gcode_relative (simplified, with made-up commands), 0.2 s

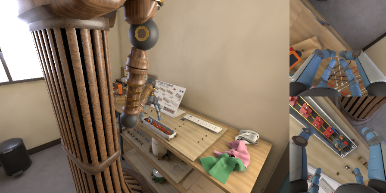R 450 -13 93, 0 -1 -100, 21 98 -1, 195, tips 0 -109 179, 109 0 179, 0 109 179, -109 0 179. L 495 653 130, 0 0 -100, -98 18 0, 24, tips 0 22 179, 21 0 179, 0 -21 179, -22 0 179. Camera -393 -626 677, 72 58 -37, 63 -78 0

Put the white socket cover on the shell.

T1 G91 G1 X4.1 Y-21.9 Z0.3 A0.0 B0.0 C0.0 S178.4
T1 M100 (thumb) 0.0 7.9 0.1
T1 M100 (index) -8.1 0.0 0.2
T1 M100 (middle) 0.0 -7.8 0.1
T1 M100 (ring) 9.1 0.0 0.2
T2 G91 G1 X0.0 Y0.0 Z0.0 A0.0 B0.0 C0.0 S23.7
